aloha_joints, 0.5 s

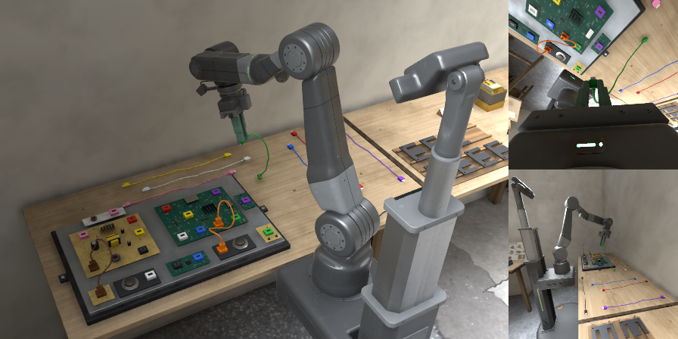R joints -19 28 80 2 93 -26, 463 74 263, -34 -9 -93, 67 -72 -18, 15. Torso joints 444. Base. Camera -761 731 1206, 69 -39 -61, -48 -88 2
[-0.326, 0.482, 1.390, 0.026, 1.630, -0.453, 0.13, 0.444, 0.000, 0.000, 0.000]

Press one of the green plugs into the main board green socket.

[-0.381, 0.530, 1.418, 0.152, 1.719, -0.077, 0.00, 0.444, 0.000, 0.000, 0.000]
